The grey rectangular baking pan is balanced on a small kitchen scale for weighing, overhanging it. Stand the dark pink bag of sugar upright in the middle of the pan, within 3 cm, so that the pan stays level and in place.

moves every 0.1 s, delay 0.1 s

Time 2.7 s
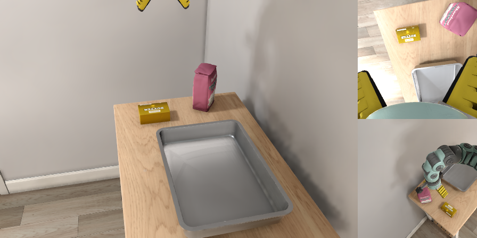C534 R492560481500600500598500521087e485514442

hold
R500503500
R500510500e500509500
R500518500e500518500
R500524499e500524500
R500526500e499525499
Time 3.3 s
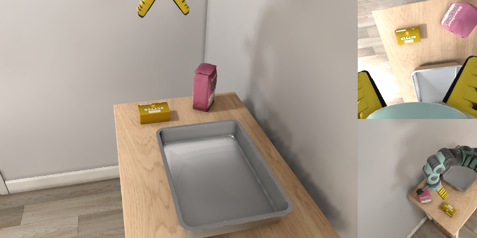C534 R492567481500600500598500521087e485520442

R500526499e499525500
R500521500e500520500
R500517500e501518500
R500511500e502514500
R500504500
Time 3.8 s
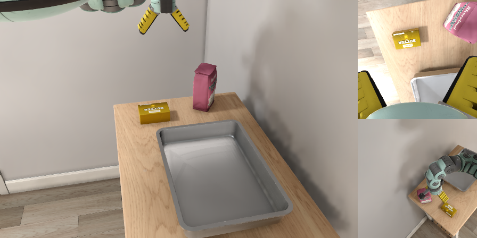C534 R492578480500600500598500521087e485531441

hold
hold
hold
hold
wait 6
R507503501501504500500
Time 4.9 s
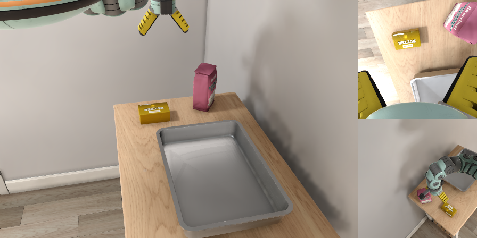C534 R492578480500600500598500521087e485531442

R516507503502508500500e501511502
R526512505503512500500e503517508
R532516507504515499500e503516510
R536518508504518499500e504515513
R536518508504518499500e504514514
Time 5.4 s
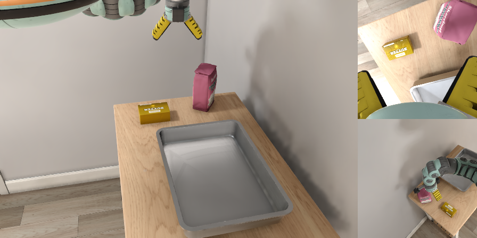C534 R506585483500600504600500498087e486538446

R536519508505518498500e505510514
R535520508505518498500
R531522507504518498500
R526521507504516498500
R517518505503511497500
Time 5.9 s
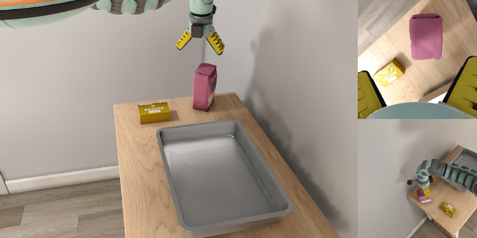C534 R522596487503599511594501467087e489542456

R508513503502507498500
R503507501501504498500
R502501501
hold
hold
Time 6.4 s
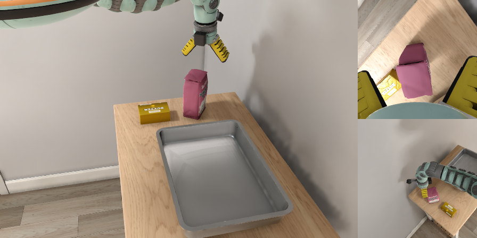C534 R524600488506599512592500461087e488544458

hold
hold
R497501495
R492502489
R486505480
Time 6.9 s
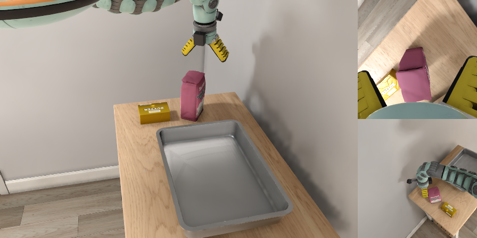C534 R523600485506599512592499461087e487545454

R482507477501499501500
R481512476
R484515480
R490520489
R496526496
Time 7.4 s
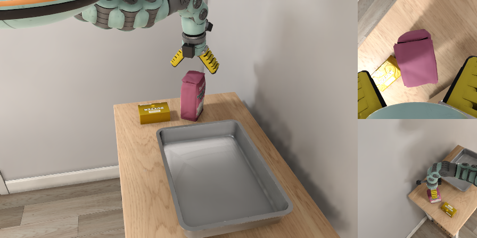C534 R515607475506599513592500461087e483550440

R499525501
R501520503
R501515503
R501511502
R500506501
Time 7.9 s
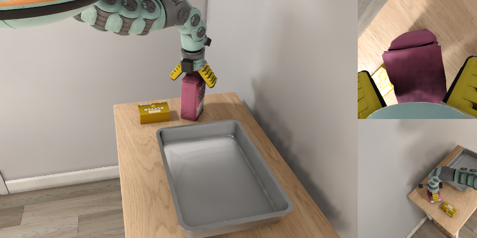C534 R515617476505599513592500461087e482555444

hold
hold
R500500499500500500460
R500500499500500500460
R500500500500500500460
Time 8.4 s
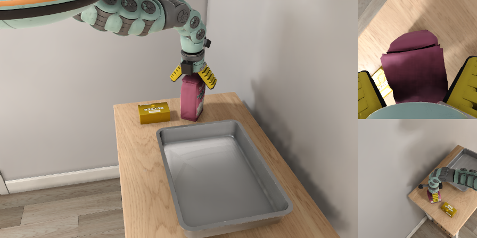C534 R515617476505599513592500462087e481555444

hold
hold
R500500500500500500460
R500500500500500500462
hold
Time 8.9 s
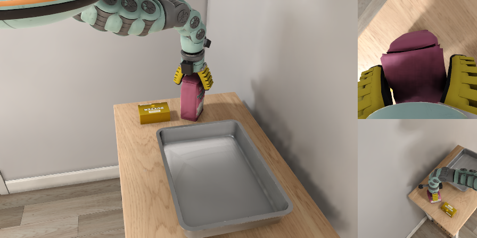C534 R515617476505599513592500462061e481555444

hold
hold
hold
hold
R499500500
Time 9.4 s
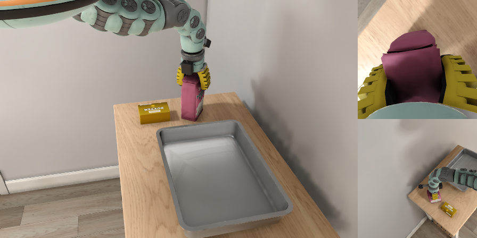C534 R515617476506599513592500462052e481555444

R499495500
R499487500
R502473500501500499500
R504462500
R504452493
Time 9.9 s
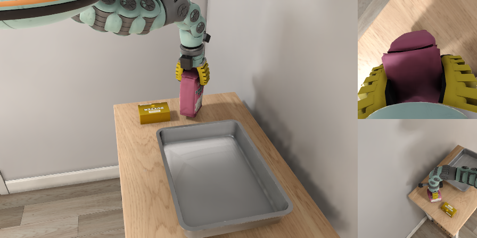C534 R514609475505599513592500461052e483551440

R505451484e507479478
R507461469
R508475458e501491467
R509487450
R510493449
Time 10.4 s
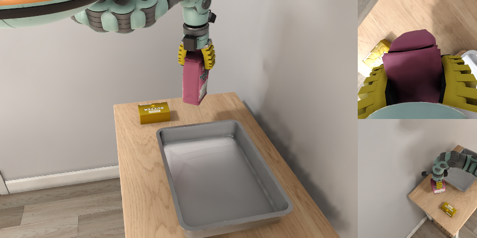C534 R517593458505599514592500462052e484544425

R510496448e493501469
R508496449e493501472
R509496450e494496473
R509497448e495496475
R509497447499500499500
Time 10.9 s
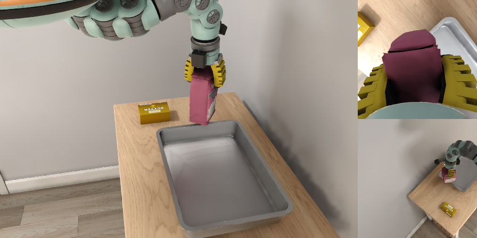C534 R521593431505599514592501461052e480544410

R508497449
R507498449
R508499449
R509504453498500499500
R508511458
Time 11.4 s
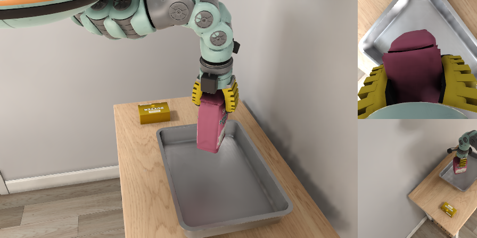C534 R525594404506599515592500461052e482541402

R505517470
R504518482
R503515493
R502509498
R501503500
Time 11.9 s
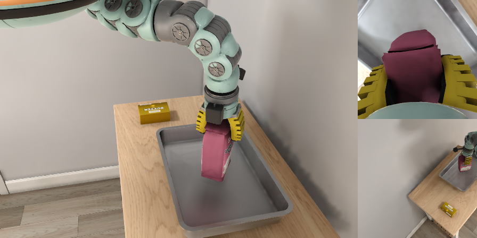C534 R527604395506599513592500462052e487543404

hold
hold
hold
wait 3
R502497500
hold
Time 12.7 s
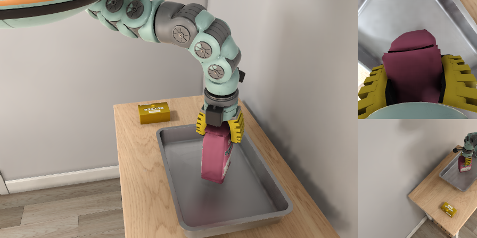C534 R527605395506599513592500462052e487544404

hold
hold
R501503499
R501510499500500501500
R501512500
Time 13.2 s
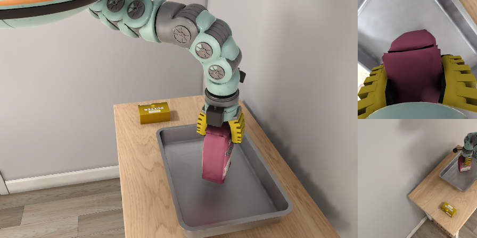C534 R527607395506599513592500462052e489544405

R501509500
R502506499
R499505499
R500502501
hold
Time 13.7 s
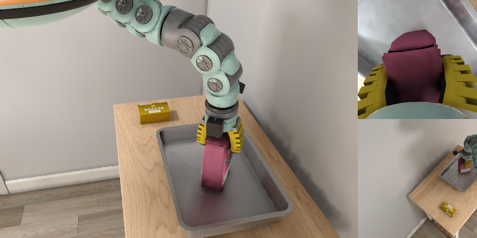C534 R527612395505599513592500462052e491545407

hold
R500504501500500500536
hold
hold
R500502500
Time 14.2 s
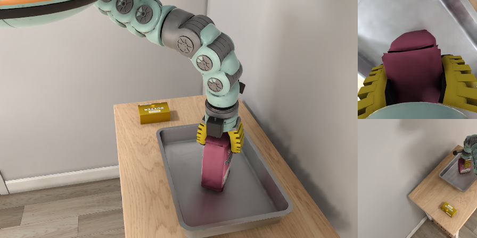C534 R527613395505599513592501462059e491546407

hold
hold
hold
hold
R500496499
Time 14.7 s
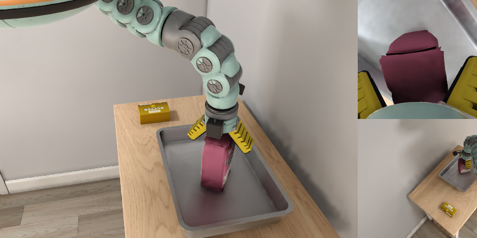C534 R527613395505599513592500462087e491545407

R500490498
R499482497
R497473497
R497465495
R498461496e489485486
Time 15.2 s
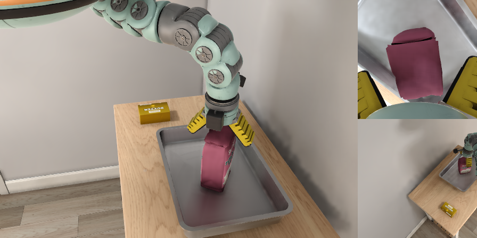C534 R527603393505599512592500461087e487541403

R497464496e492488484
R497469496e496488487
R498476497e497489492
R499484498
R499492499
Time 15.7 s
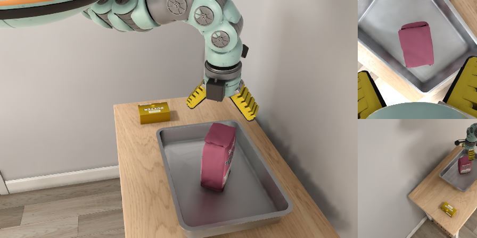C534 R525587392505599512592500461087e484536398

hold
R500499499
hold
hold
hold
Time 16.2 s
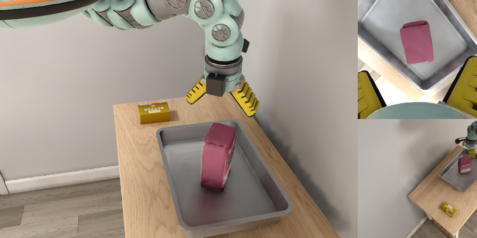C534 R525585391505599513592500461087e484535397

hold
R499500500
hold
hold
hold
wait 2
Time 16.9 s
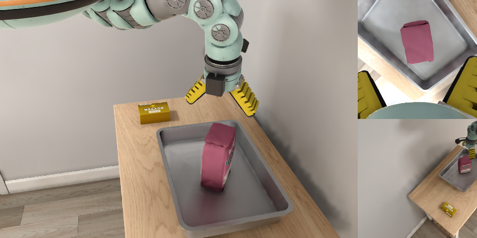C534 R525585391505599513592500461087e484535397

hold
hold
hold
hold
hold
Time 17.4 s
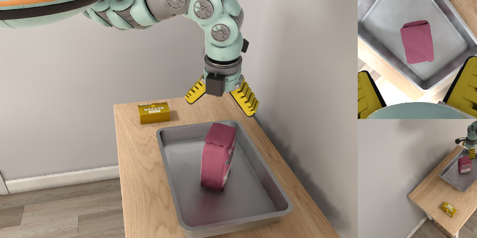C534 R525585391505599513592500461087e484535397

done
